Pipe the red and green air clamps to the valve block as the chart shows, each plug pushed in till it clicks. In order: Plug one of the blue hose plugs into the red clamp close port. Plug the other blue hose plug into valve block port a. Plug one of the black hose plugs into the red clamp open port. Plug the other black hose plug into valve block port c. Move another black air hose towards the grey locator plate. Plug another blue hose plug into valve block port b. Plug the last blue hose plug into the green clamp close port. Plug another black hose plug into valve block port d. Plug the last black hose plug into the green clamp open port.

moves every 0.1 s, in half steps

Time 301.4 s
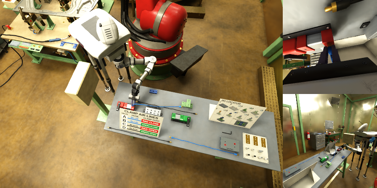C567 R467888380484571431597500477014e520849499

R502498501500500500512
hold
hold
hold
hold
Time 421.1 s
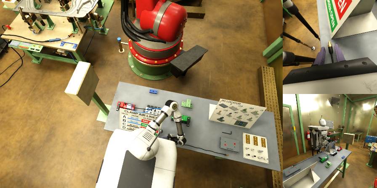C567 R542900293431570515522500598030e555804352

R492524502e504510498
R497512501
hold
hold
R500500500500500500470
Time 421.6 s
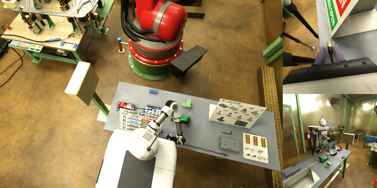C567 R541902293431571515522500598030e556805351

hold
hold
hold
hold
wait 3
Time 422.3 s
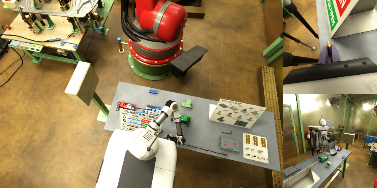C567 R541902293431571515522500598013e556805351

R500486500
R502468504498502499500
R515446525492512502500
R530434548483522506500
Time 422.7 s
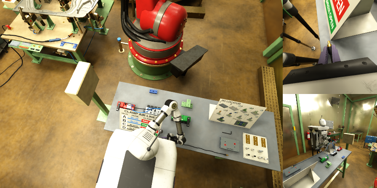C567 R541898294431571515523501597013e553801353

R544432566474528508500e453450523
R553436576471532506500e449454523
R560442580471534506500e452462522
R561448581469532505500e455476520
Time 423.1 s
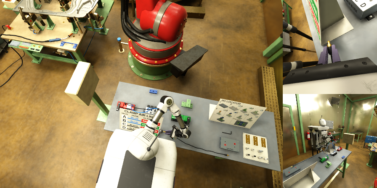C567 R552883310432571517545522587013e543792358

R565454583470530503500e466484515
R568458582470528503500e470492515
R569462583469526500500e477498512
R572466582468524499500e482504510
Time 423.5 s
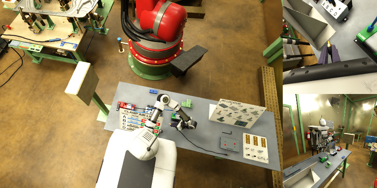C567 R566873327434574514560540569013e536790361

R571472584467522497500e488512509
R571476584465520496500e493516508
R567480587463518492500e495508504
R564484587459516487500e499504502
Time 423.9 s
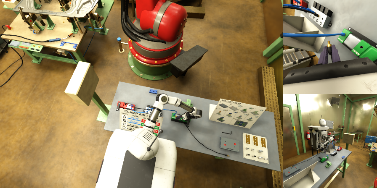C567 R581867345438578504570553548013e534792362

R554492586456514481500e489518510
R538500581452514476500e480532518
R511510567451516473500
R488514551452518471500
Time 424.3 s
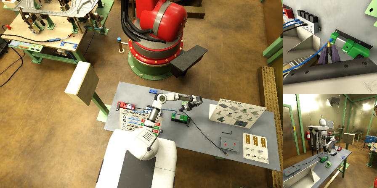C567 R588867362449584483582553521013e530797366

R464516537455520471500
R445516526456522472500e413534529
R428518515457526474500e409530525
R416518508456530476500e411514517
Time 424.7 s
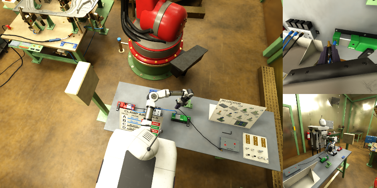C567 R578870368462585463592538492013e513805372

R407518500458534477500e409510511
R397518497459536478500e414506507
R390520493462538482500e417504502
R388520489464538486500e423490496
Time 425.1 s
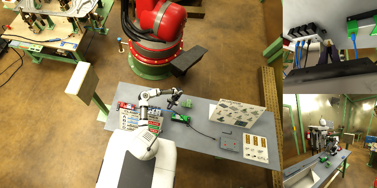C567 R557874367463578449590517460013e494806373

R395524489469536489500e434488493
R408526490476532490500e448500494
R437532493484522493500e463514496
R465534496490512497500
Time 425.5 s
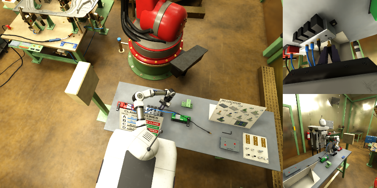C567 R538880365457571445580501440013e483806372

R487524499497506498500
R496512500
R500504500
hold
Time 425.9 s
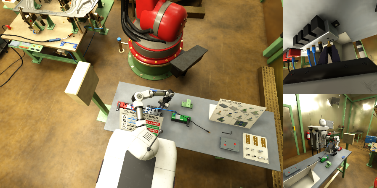C567 R536883365456571445578500437013e482808372

hold
hold
hold
hold
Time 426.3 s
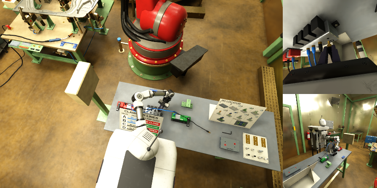C567 R536883365456571445578500437013e482809372

R498506499
R498514499
R498518499
R500518500
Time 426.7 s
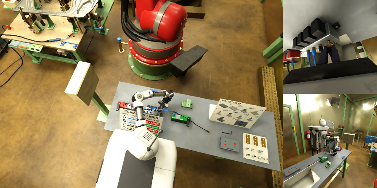C567 R536886365456571445578500437013e482810372

R500518500
R500520500
R498524499
R498526499e506506501
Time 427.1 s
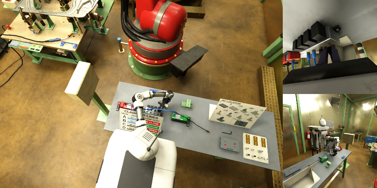C567 R536888365456570445578500437013e483812372

R498530499e506508501
R498530499
hold
hold
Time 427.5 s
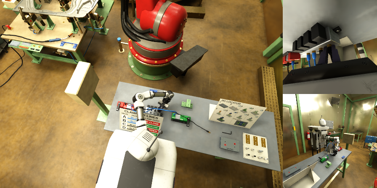C567 R536890365455570444578500437013e484813373

R498516499
R498506499
R498502499
R500498500
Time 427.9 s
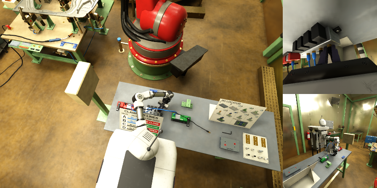C567 R536890365456570445578500437013e483812372

R500496500
hold
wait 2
R500496500499500502513
hold
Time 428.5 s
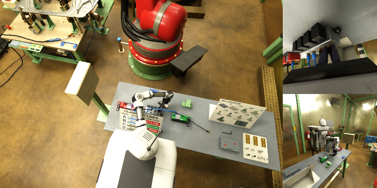C567 R536890364456571445578500437013e482812372

hold
R500498500
hold
hold
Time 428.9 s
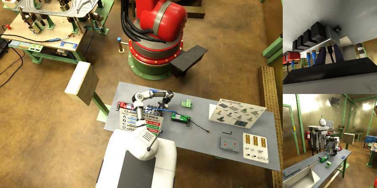C567 R536889364456571445578500437026e483812372

R504496505
R509484512
R528470524508498498500
R550458534521494496500e531462502
